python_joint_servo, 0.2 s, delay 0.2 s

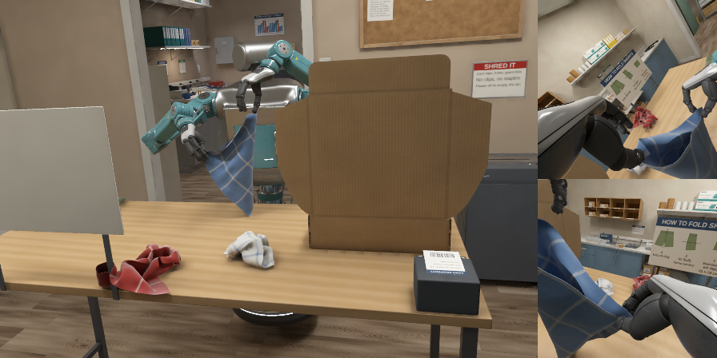R joints 72 31 -49 106 49 -70 69, 591 -49 213, 8 58 -81, 100 1 10, 0, tips 15 39 122, 20 53 124, 4 55 124. L joints 103 33 -54 94 68 -83 30, 595 120 373, 22 -11 -97, -87 43 -25, 39, tips 15 -20 124, 21 -74 126, 4 -74 125. Torso joints 255. Base. Camera 1977 568 536, -93 -27 -27, -26 96 -7
right.servo_j([1.252, 0.540, -0.848, 1.842, 0.864, -1.216, 1.206])
right.gripper.move(0.000)
right.move_thumb(0.015, 0.039, 0.122)
right.move_index(0.020, 0.053, 0.124)
right.move_middle(0.004, 0.055, 0.124)
left.servo_j([1.803, 0.576, -0.949, 1.636, 1.186, -1.453, 0.516])
left.gripper.move(0.039)
left.move_thumb(0.015, -0.020, 0.124)
left.move_index(0.021, -0.074, 0.126)
left.move_middle(0.004, -0.074, 0.125)
torso.move(0.255)
base.move(0.000, 0.000, 0.000)

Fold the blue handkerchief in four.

right.servo_j([1.332, 0.553, -0.868, 1.831, 0.898, -1.307, 1.135])
right.move_thumb(0.015, 0.041, 0.123)
right.move_index(0.020, 0.051, 0.124)
right.move_middle(0.004, 0.056, 0.124)
left.servo_j([1.796, 0.575, -0.954, 1.635, 1.188, -1.458, 0.515])
